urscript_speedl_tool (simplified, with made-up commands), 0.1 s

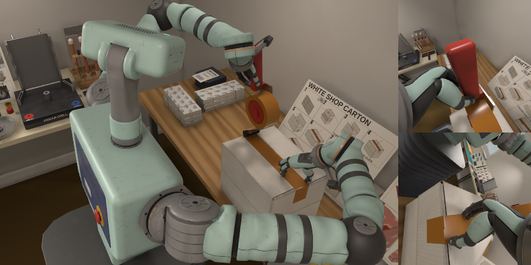R 279 771 734, 8 97 24, -91 -3 42, 54, tips 13 6 104, 18 73 105, 3 72 105. L 165 580 939, 57 82 3, 45 -29 -84, 16, tips 13 -23 104, 18 -51 105, 2 -52 105. Base. Camera 997, 0 64 77, 100 0 0

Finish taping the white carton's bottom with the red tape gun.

right: speedl(in_tool([0.000, 0.000, 0.000, 0.00, 0.00, 0.00]), a=5)
right: rq_move(84)
right: set_thumb([0.000, 0.000, 0.000])
right: set_index([0.000, 0.000, 0.000])
right: set_middle([0.000, 0.000, 0.000])
left: speedl(in_tool([0.026, -0.147, -0.032, -0.60, 0.02, -0.34]), a=5)
left: rq_move(252)
left: set_thumb([0.000, 0.000, 0.000])
left: set_index([0.000, 0.000, 0.000])
left: set_middle([0.000, 0.000, 0.000])
set_base([0.000, 0.000, 0.00])
